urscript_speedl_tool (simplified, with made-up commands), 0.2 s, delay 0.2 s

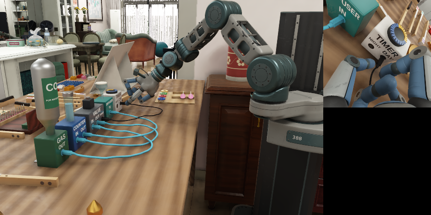R -138 335 1192, -71 69 13, 18 0 98, 20, tips 0 -20 158, 21 0 125, 0 20 158, 24 0 98. Base. Camera 380, 0 29 96, 100 0 0

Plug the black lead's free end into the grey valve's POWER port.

speedl(in_tool([0.032, 0.001, -0.174, 0.00, 0.00, 0.00]), a=5)
rq_move(223)
set_thumb([0.000, 0.000, 0.000])
set_index([0.000, 0.000, 0.000])
set_middle([0.000, 0.000, 0.000])
set_ring([0.000, 0.000, 0.000])
set_base([0.000, 0.000, 0.00])
